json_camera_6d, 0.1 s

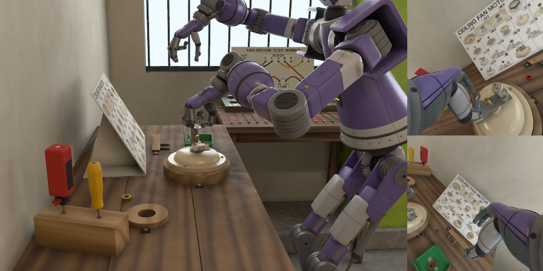R -63 -279 1523, -1 96 29, -94 8 -32, 62, tips 15 8 124, 24 85 125, 6 85 125, -10 40 66. L -20 -19 1296, -4 96 28, 97 -3 24, 9, tips 17 -29 106, 18 -62 109, 6 -44 67, -10 -41 59. Base. Camera 509, 1 -96 -29
{"right": {"position": [-0.063, -0.279, 1.523], "rotation": [0.334, 0.275, -0.902, -0.942, 0.083, -0.324], "gripper": 0.062, "thumb": [0.015, 0.008, 0.124], "index": [0.024, 0.085, 0.125], "middle": [0.006, 0.085, 0.125], "ring": [-0.010, 0.040, 0.066]}, "left": {"position": [-0.020, -0.019, 1.296], "rotation": [-0.243, -0.284, 0.927, 0.969, -0.030, 0.245], "gripper": 0.009, "thumb": [0.017, -0.029, 0.106], "index": [0.018, -0.062, 0.109], "middle": [0.006, -0.044, 0.067], "ring": [-0.010, -0.041, 0.059]}, "base": [0.000, 0.000, 0.000]}

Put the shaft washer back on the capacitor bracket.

{"right": {"position": [-0.063, -0.279, 1.523], "rotation": [0.334, 0.275, -0.902, -0.942, 0.083, -0.324], "gripper": 0.062, "thumb": [0.015, 0.008, 0.124], "index": [0.023, 0.086, 0.125], "middle": [0.006, 0.085, 0.125], "ring": [-0.010, 0.040, 0.067]}, "left": {"position": [-0.020, -0.012, 1.303], "rotation": [-0.242, -0.284, 0.928, 0.969, -0.030, 0.244], "gripper": 0.006, "thumb": [0.017, -0.031, 0.105], "index": [0.019, -0.058, 0.106], "middle": [0.006, -0.044, 0.067], "ring": [-0.010, -0.041, 0.060]}, "base": [0.000, 0.000, 0.000]}
